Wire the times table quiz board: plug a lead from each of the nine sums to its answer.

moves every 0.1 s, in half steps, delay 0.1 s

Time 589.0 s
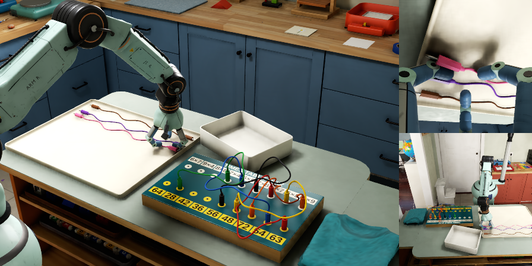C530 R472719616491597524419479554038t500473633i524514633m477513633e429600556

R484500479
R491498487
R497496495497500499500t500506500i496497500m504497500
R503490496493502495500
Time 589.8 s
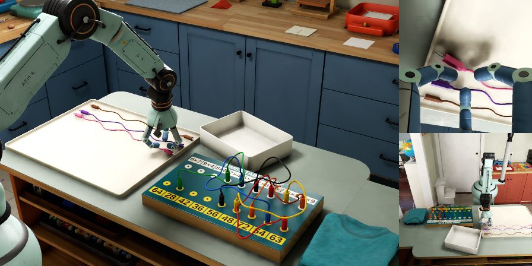C530 R470716610501599511420494560028t500478633i519511633m481511632e424595556

R515500478447518456500t500507497i490494494m510494494
R513502482454516461500t500499502i500500502m499500502
R510500485465514469500t500498503i505503504m495503504
R507500492480508484500
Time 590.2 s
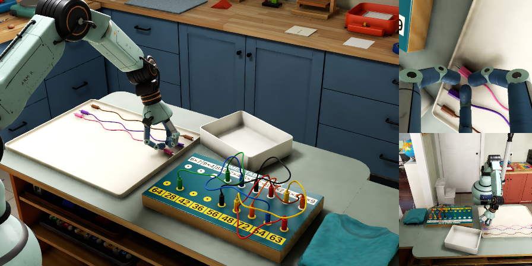C530 R474716604530592474433539563011t500484630i511506628m490506628e417600565

R501500497493502495500t500498501
hold
hold
hold
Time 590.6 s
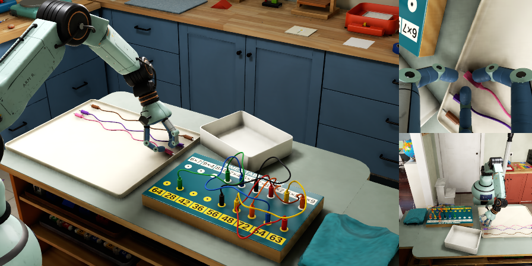C530 R475715603536587465439550561024t500480633i517510633m483510632e417603568

hold
R502502499
hold
R499502498
hold
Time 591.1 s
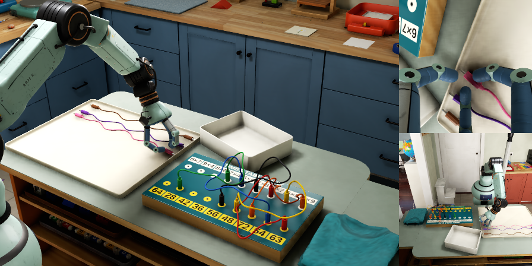C530 R475716603536587465439550561024t500480632i517510633m483510633e417603568

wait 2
R499500503
R499504507
R499506510
R498508508500502500500
